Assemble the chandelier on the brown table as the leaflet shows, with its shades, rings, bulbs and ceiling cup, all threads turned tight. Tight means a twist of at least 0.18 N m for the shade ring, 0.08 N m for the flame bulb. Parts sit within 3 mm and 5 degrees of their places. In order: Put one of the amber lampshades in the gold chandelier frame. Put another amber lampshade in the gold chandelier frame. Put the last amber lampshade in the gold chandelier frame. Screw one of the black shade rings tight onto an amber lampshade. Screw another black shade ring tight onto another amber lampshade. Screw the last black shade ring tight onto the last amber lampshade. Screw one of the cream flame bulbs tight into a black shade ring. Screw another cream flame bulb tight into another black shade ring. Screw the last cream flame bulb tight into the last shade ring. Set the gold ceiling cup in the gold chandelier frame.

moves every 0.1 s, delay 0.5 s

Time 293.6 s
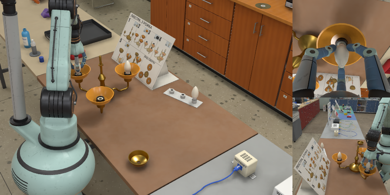C535 R407749670500600500497500600029t500478646i520511646m480512646e417637598

R501501500500552500500
R501501500499552500500
R501501500499551500500
R501501500500552500500
R501501499500552500500
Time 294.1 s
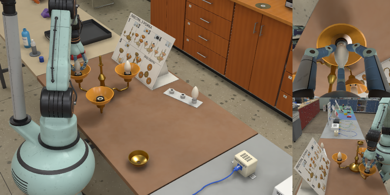C535 R407750670500600501581500559029t500478646i520511647m480511646e417637598

R501501499500552500500
R500501500499550500500
R500501499499545500500
R500501499500534500500
R500501499500519500500
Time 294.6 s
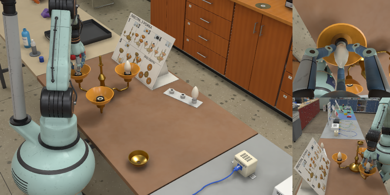C535 R407750670500600501590500456029t500478646i520511647m480511646e417638598

hold
R500501500500501500500
hold
R500501499500499500500t500509497i489496496m511495496
R500501499500497500500t500503499i496498499m504498499
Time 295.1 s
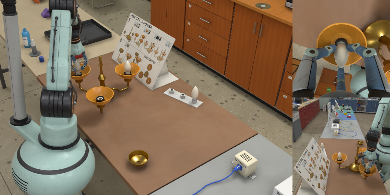C535 R407750670500600500542500409029t500478646i520511647m479511646e417638599

R500501499500495500500t500499500i501500500m499500500
R500501499500492500500t500497500i503501500m497502500
R500501500500488500500t500495500i504503500m496503500
R500500500500476500500t500494500i506504500m495505500
R500500500500465500500i504503500m498503500
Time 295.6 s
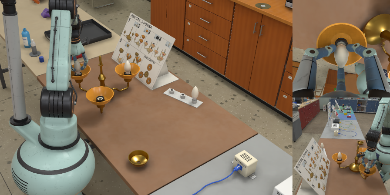C535 R407750670500600500539500408030t500477647i520511647m479511646e417638599

R500500500500455500500t500498500
R500500500500449501500
R500499500500447501500
R500499500500446500500
R500500500500446500500
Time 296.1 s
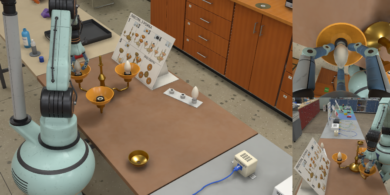C535 R408750670500600500564500423042t500471647i525514647m474514646e417638599

R500500500500446500500
R500500500500446501500
R500500500500446501500
R500500500501447500500
R500500500501446500500
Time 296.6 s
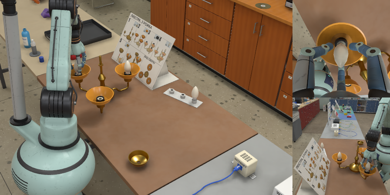C535 R408750670500600500598500518044t500470647i526515647m474515646e417638599

R500500500500447500500
R500500500500447500500
R500500501500446500500
R500499500500447500500
R500500500500448500500
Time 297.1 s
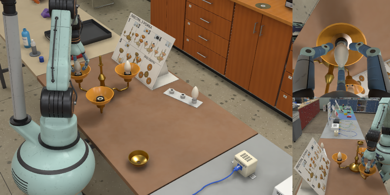C535 R407750670500600501536499593045t500470647i526515647m474515646e417637598

R500500500500447500500
R500500500500446500500
R500500500500446500500
R500500500500446500500
R500500500500447500500
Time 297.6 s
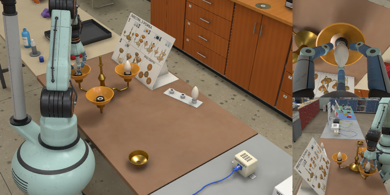C535 R408749670500600500449500586045t500470647i526515647m474515646e417637598

R500499500500456500500
R500499500500465500500
R500500500500480500500
R500500500500493500500
hold
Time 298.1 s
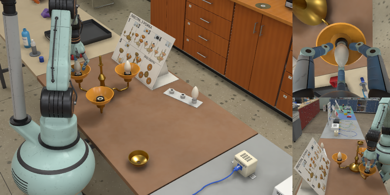C535 R408750670500600500400500494045t500470647i526515647m474515646e417638599

R500500500
Rt500507500i494497500m504497501
R500500500500502500500t500513500i489494500m510494501
R500500500500505500500t500513500i489494500m510494500
R500500500500507500500t500503499i497498499m503498499
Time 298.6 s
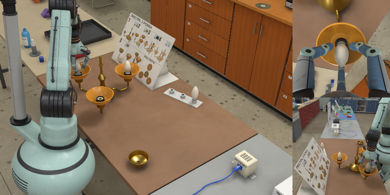C535 R408749670500600500408500461044t500470647i526515647m474515646e417638599

R499501500500509500500t500505496i493496495m507496495
R499501500500518500500t500509494i487493492m512492492
R500500500500529500500t500511495i486492493m513492493
R500500500500541500500i486493494
R500500500500550500500
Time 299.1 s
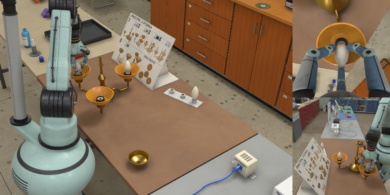C535 R408749670500600500406500467031t500478648i521512648m479513648e417638598

R500500500500554500500
R500500500500555500500
R500500500500555500500
R500500500500554500500
R500500500500555500500
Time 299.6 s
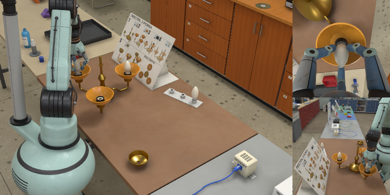C535 R407750670500600500407500537029t500478646i520511646m480512646e417638599

R500500501500554500500
R500500501500553500500
R500500500500555500500
R500500500499555500500
R501500500499555500500
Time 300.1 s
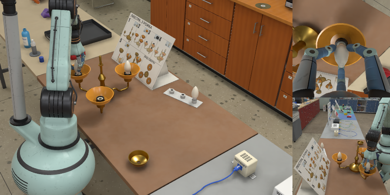C535 R407750670500600500484500599029t500478646i520511646m480512646e417638598

R501500500500555500500
R500500500500555499500
R500500500500554499500
R501500500500554500500
R501500499500554500500
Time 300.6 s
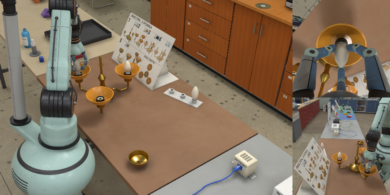C535 R407750670500600500576500565029t500478646i520511646m480512646e417638599

R500500499500554500500
R500500500500555500500
R500500500499553500500m511492495
R500500499499545500500
R500500499500535500500
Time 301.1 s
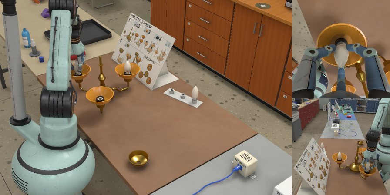C535 R407750670500600500598500479029t500478646i520511646m480511646e417638599

R500500499500520500500
hold
hold
R500500500500498500500t500509497i490495496m509494496
R500500500500496500500t500503499i497498499m503498499
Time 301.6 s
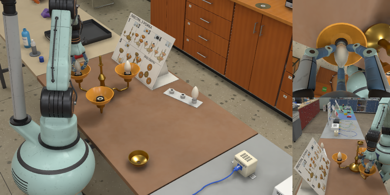C535 R408750670500600501542501409029t500478646i520511646m479511646e417638599

R500500500500493500500t500499500i501500500m499501500
R500500500500488500500t500497500i503501500m498502500
R500500500500477500500t500495500i504502500m496503500
R500500500500465500500t500494500i506503500m495503500
R500500500500455500500i504502500m497502500
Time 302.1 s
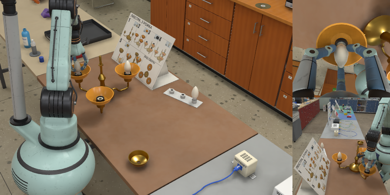C535 R408750670500600500544501410031t500477647i520512646m479511647e417638599

R500500500500449500500t500498500
R500500500500447500500
R500500500500447500500
R500500500500447500500
R500500500500447501500
